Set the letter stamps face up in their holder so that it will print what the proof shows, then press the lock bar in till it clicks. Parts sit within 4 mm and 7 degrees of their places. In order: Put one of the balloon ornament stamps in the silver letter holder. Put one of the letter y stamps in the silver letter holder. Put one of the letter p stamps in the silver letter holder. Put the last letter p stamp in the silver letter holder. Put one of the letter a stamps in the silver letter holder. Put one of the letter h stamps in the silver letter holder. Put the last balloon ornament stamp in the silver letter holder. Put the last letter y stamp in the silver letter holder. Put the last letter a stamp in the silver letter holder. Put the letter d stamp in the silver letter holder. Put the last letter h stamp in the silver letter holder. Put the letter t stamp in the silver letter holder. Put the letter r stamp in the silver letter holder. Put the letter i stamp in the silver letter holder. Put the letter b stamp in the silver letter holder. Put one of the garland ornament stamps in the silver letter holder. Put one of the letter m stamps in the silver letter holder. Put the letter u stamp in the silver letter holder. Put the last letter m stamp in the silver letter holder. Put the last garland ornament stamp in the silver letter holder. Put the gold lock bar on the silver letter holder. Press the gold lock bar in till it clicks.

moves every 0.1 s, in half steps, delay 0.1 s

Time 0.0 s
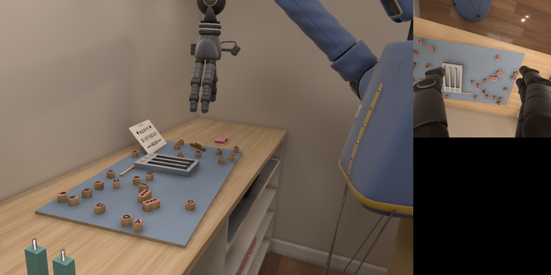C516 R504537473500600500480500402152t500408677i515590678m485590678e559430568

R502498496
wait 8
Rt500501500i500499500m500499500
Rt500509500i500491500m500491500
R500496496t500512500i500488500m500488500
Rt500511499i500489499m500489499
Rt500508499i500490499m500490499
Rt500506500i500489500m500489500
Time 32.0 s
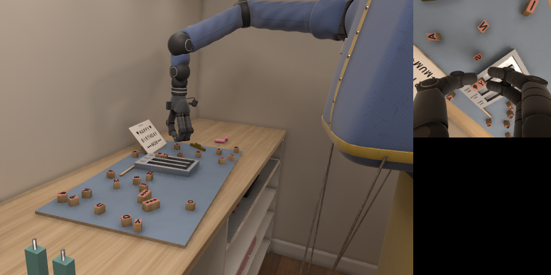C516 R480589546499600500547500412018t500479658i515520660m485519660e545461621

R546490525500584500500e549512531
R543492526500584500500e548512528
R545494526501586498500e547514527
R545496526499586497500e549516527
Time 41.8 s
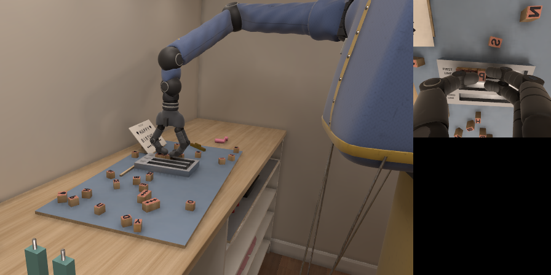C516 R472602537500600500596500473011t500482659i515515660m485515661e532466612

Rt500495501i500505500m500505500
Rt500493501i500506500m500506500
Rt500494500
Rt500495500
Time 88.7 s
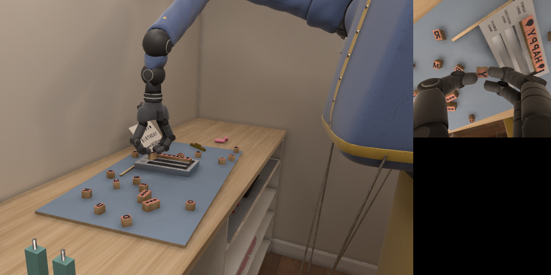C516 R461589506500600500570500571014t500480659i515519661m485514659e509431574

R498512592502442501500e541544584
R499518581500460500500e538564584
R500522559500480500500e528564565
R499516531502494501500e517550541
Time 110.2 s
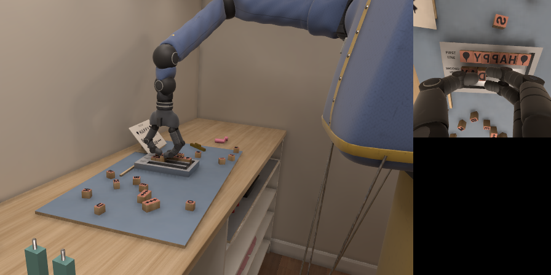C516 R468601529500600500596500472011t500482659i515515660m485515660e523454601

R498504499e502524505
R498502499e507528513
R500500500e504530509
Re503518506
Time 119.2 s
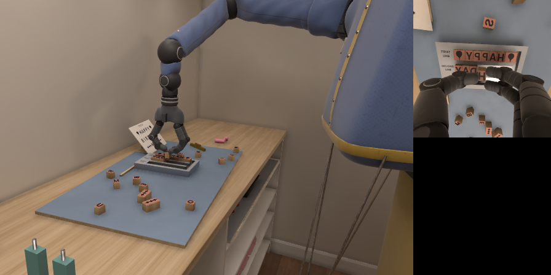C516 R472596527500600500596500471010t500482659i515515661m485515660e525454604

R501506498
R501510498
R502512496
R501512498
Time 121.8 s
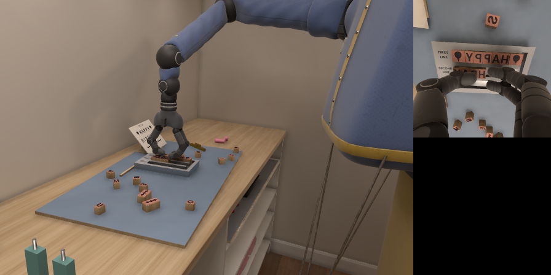C516 R472599528500600499596500472019t500478659i515519661m485519661e525457604

R555450521500548500500e550480543
R574460531498570499500e565492556
R583472536499582497500e571504561
R585480537499586497500i500500499e572510557
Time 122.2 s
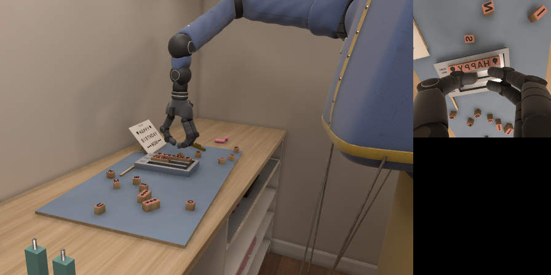C516 R483590533499600500581501441018t500479659i515519661m485519661e535452613

R585490537499586497500e572514552
R586494538499586497500e578516554
R586498538501586498500e579520552
R587502536501586498500e579520547
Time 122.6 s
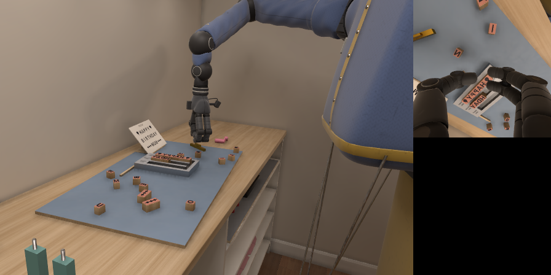C516 R501587541499600499528500404018t500479659i515519660m485519661e551454625

R586508535499586497500e583524545
R583512536499584497500e587526545
R580518537501576498500
R572524530501562498500
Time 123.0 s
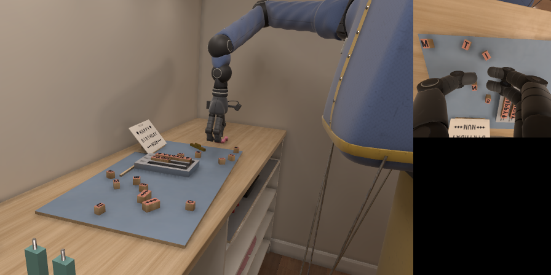C516 R520589550499600500463499407018t500479659i515519660m485519661e570459635

R555530521501542498500
R535530512500518500500
R518522505500506500500
R506510501
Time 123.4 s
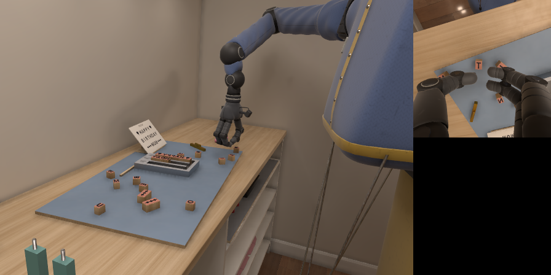C516 R532595555500600500435500424018t500479659i515519660m485519661e581465640

hold
hold
hold
hold
hold
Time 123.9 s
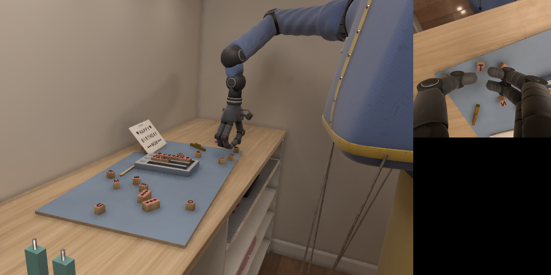C516 R532597556500600500435500424018t500479659i515519660m485519661e582466640

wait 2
R505506496
R507516495500498500500e510524503
R509524496e515536506
R508526498e509532505
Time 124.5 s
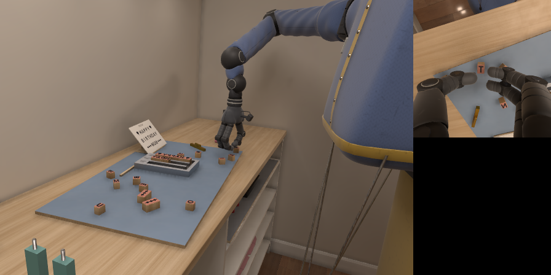C516 R533599555500600500435500424018t500479659i515519660m485519661e582468640

R506522497
R503520495500498500500
R502512496
R501506498
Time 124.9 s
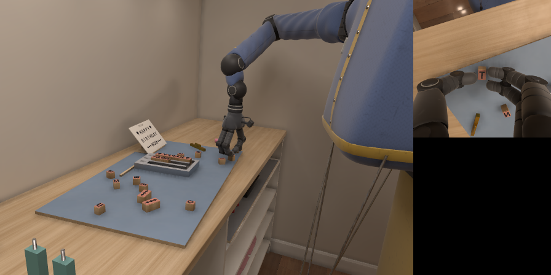C516 R534605555500600500436500423018t500479659i515519660m485519661e581473640

hold
hold
R502496496
hold
hold
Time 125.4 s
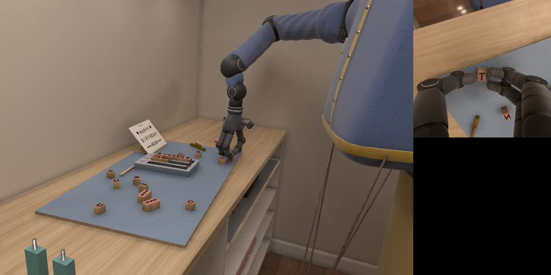C516 R534606555500600500436500423018t500479659i515519660m485519661e581473640

hold
Rt500505500i500495500m500494500
hold
Rt500505500i500495500m500494500
Rt500499499i500499500m500499499
Rt500501498i500499499m500498498
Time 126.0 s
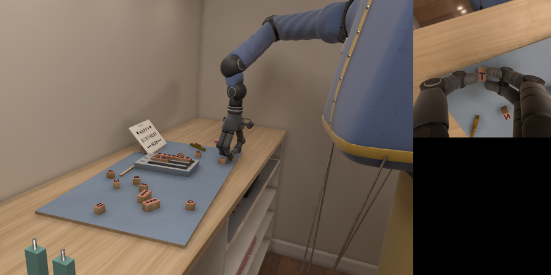C516 R534606555500600500436500423011t500483659i515516660m485515661e581473640

Rt500502498i500498499m500497498
R501492498t500503498
R501482498t500504499i500497499
R497464494500498500500m500497499
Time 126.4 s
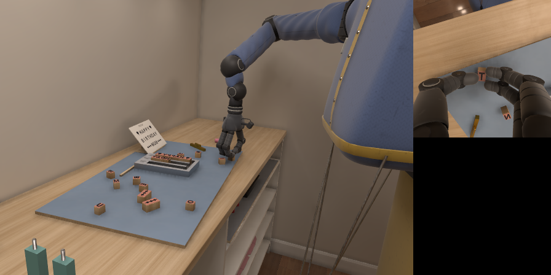C516 R534605555500600500436500423011t500482658i515515660m485515660e582473640

R490444490500492500500t500504498
R471438482502470501500m500496498
R446448469502442501500e447462480
R427460458501424498500
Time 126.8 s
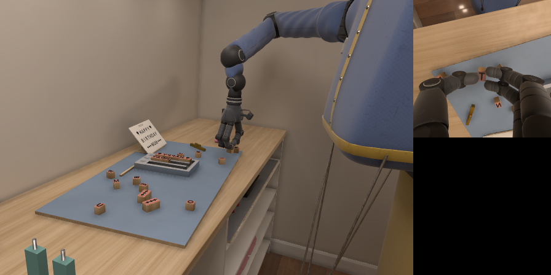C516 R531595554499600500445499417011t500482659i515515660m485515661e580469639

R421472457501416498500
R423482458500414500500e425482462
R425486457501414503500e428480461
R424488456501414503500e429486459
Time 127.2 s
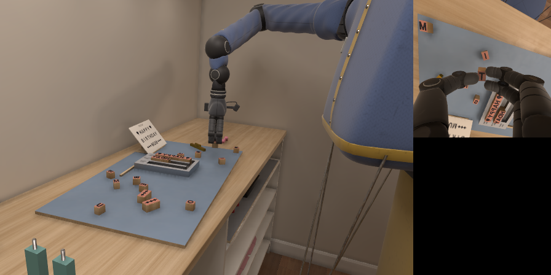C516 R514589545500600500503500400011t500482659i515515660m485515661e562462631

R422492455500414500500e430490457
R422500455500414500500e431492456
R423504458501416503500e434494453
R424508459501418503500e437496452
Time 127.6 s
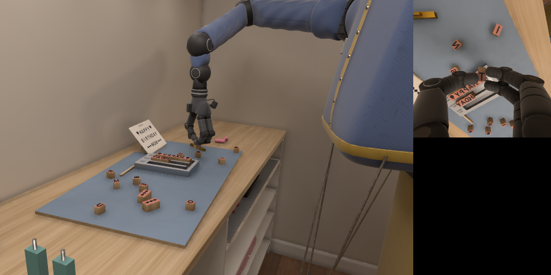C516 R497589536501600500564499423011t500482659i515515660m485515661e545458621

R429514459499426502500e442502452
R439518465499446502500
R455522474501470503500
R475520484501488503500
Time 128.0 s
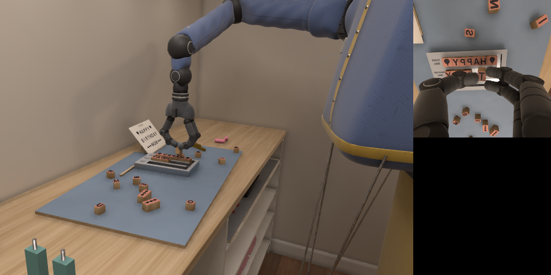C516 R480592528501600500594499466011t500482659i515515660m485515661e531458610

R490512493
R499504497499500502500
hold
hold
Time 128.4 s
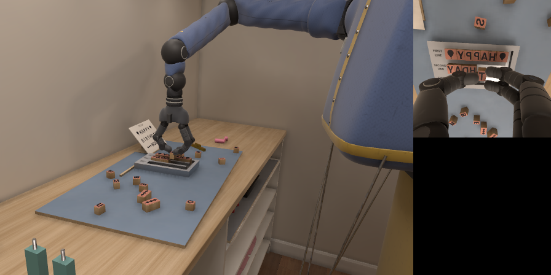C516 R477596526500600500596500471011t500482659i515515660m485515661e527460607

hold
hold
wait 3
R501500498500498500500
R499504497
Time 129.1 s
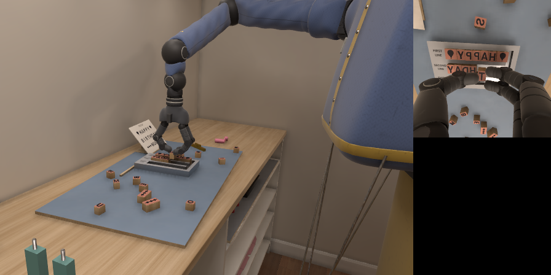C516 R477596526500600500596500471011t500482659i515515660m485515661e528460607

R501508498500498500500
R501510498
R501512498
R501512498
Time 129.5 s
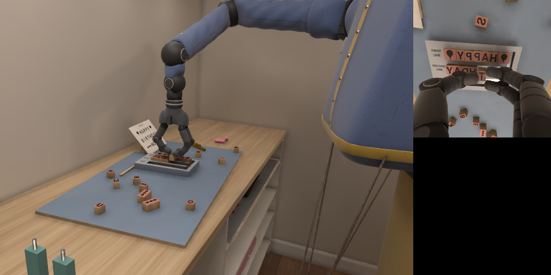C516 R476598526500600500596500473011t500482659i515515660m485515661e527461607

R501510498
R501510498i500496498m500497499
R501508498
R498504499
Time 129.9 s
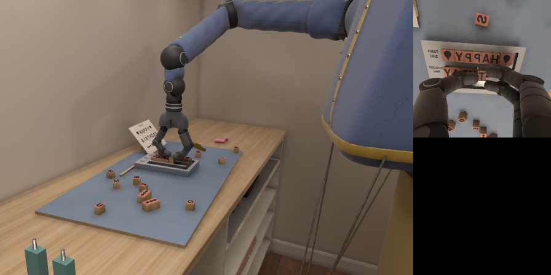C516 R476601526500600500596500473011t500482659i515515660m485515661e527463607

R498502499
R499500497
hold
hold
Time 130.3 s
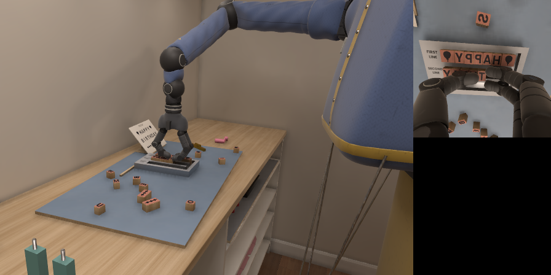C516 R476602526500600500596500473011t500482659i515515660m485515661e526464607

hold
Rt500502499i500498499m500498499
Rt500501500i500499500m500499500
Rt500499500i500501500m500501500
Rt500497500i500503500m500503500
Rt500496500i500504500m500504500
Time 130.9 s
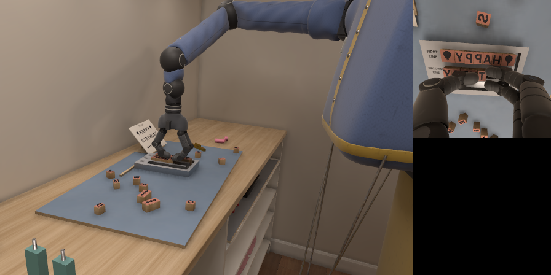C516 R476602526500600500596500473011t500482659i515516660m485516661e526464607

hold
hold
Rt500499500
R501492498
R501482498
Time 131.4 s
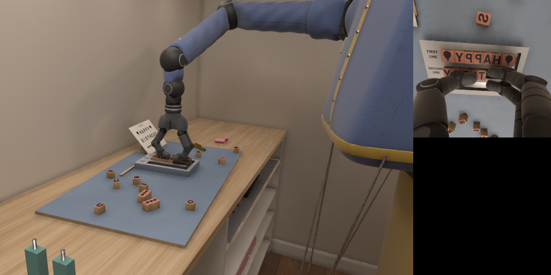C516 R476602526500600500596500473018t500479659i515519661m485519661e526464607

R497468494502496501500t500501500
R483450486502488501500m500500499e492466489
R460444474500472500500e479460472
R430450457500448500500e458460448
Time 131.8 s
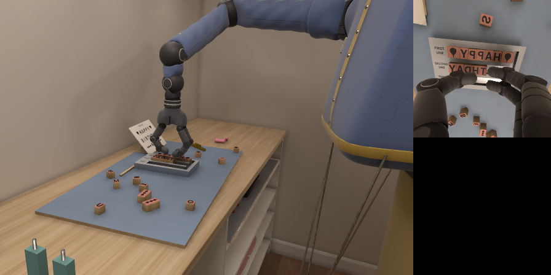C516 R474596525500600500597500477018t500479659i515519661m485519661e526460606

R410464444500430500500
R397474438502422501500
R396488437502422501500
R397500438502422501500e434490403
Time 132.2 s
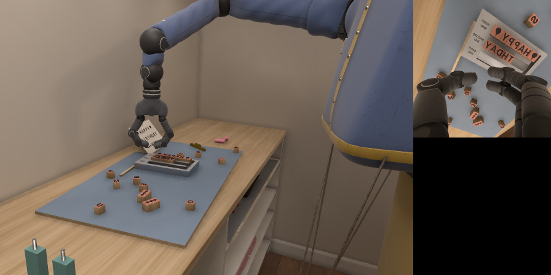C516 R455588515500600500597500525018t500479659i515519661m485519660e514452591

R401510440499426502500e438498400
R410520447499436502500e448506411
R432530458500450504500
R455534474500472504500
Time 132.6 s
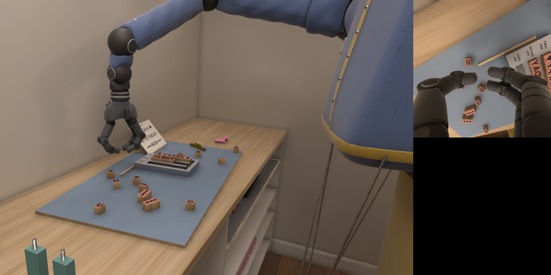C516 R433590502502600500570499572018t500479659i515519661m485519660e501451569

R476530485501490503500
R492520493501498503500
hold
R504500497
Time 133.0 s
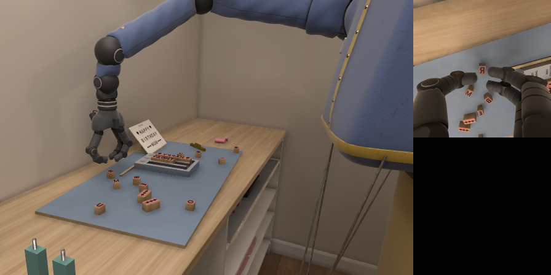C516 R426597498501600500559499580018t500479659i515519661m485519660e496455561

R503498499
hold
hold
hold
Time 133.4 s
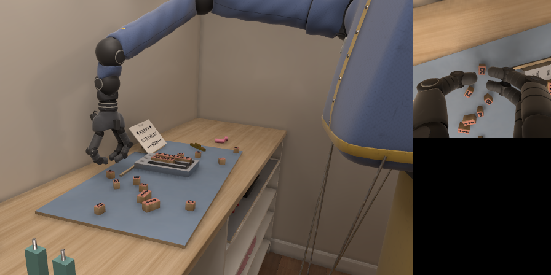C516 R426597498500600500559500580018t500479659i515519661m485519660e496455562

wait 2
R504506497
R504514497
R504524497500498500500
R504526497
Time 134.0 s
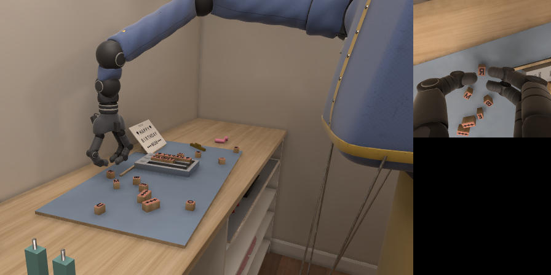C516 R426600498500600500559500580018t500479659i515519661m485519660e496456561

R504524497
R502518496
R501512498
R501506498
